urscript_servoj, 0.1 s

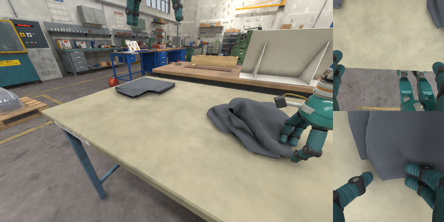R joints 77 36 -73 69 80 -79 47, 546 -132 24, 1 2 -100, 100 0 1, 46, tips 0 -31 145, 12 32 146, -12 32 146. L joints 97 64 -62 81 -81 106 -50, 512 273 324, 0 0 -100, 0 -100 0, 126, tips 0 75 145, 12 -74 147, -12 -74 147. Torso joints 484. Base. Head 30 30. Camera 186 45 265, 75 43 -50, 50 -87 0
servoj([1.3493, 0.6331, -1.2685, 1.1973, 1.4029, -1.3764, 0.8259]) # right
rq_move(162) # right
set_thumb([0.000, -0.031, 0.145]) # right
set_index([0.012, 0.032, 0.146]) # right
set_middle([-0.012, 0.032, 0.146]) # right
servoj([1.6880, 1.1246, -1.0904, 1.4083, -1.4061, 1.8513, -0.8770]) # left
rq_move(0) # left
set_thumb([0.000, 0.075, 0.145]) # left
set_index([0.012, -0.074, 0.147]) # left
set_middle([-0.012, -0.074, 0.147]) # left
set_torso([0.484])
set_base([0.000, 0.000, 0.0000])
set_head([0.5224, 0.5220])

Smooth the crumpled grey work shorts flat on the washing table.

servoj([1.3503, 0.6314, -1.2687, 1.1945, 1.4042, -1.3784, 0.8243]) # right
rq_move(172) # right
set_thumb([0.000, -0.032, 0.146]) # right
set_index([0.012, 0.032, 0.147]) # right
set_middle([-0.012, 0.032, 0.147]) # right
servoj([1.6890, 1.1254, -1.0899, 1.4090, -1.4060, 1.8517, -0.8766]) # left
set_base([0.000, 0.000, -0.0001])
